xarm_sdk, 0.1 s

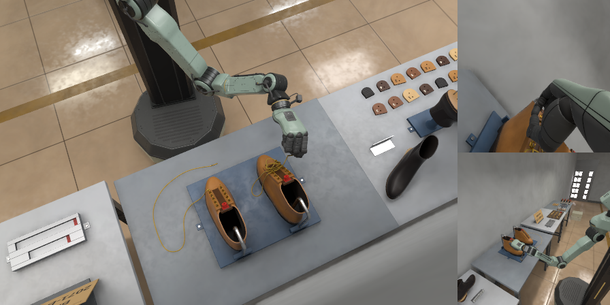R 703 401 160, 69 -18 -70, 72 21 66, 0, tips 22 48 128, 25 64 130, 8 53 79, -14 50 71. Camera 1082 100 1236, -38 8 -92, 23 97 -2
arm.set_servo_cartesian([703.2, 401.4, 160.5, 136.9, 16.0, 91.7])
arm.set_gripper_position(0)
arm.move_thumb(22.5, 47.9, 127.9)
arm.move_index(25.2, 64.0, 130.3)
arm.move_middle(8.2, 53.1, 79.4)
arm.move_ring(-13.8, 50.0, 70.7)

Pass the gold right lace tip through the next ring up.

arm.set_servo_cartesian([700.2, 412.1, 197.0, 136.3, 15.9, 91.1])
arm.set_gripper_position(2)
arm.move_thumb(23.3, 52.5, 125.6)
arm.move_index(26.3, 59.5, 127.5)
arm.move_middle(8.2, 53.1, 77.7)
arm.move_ring(-13.8, 50.9, 68.2)
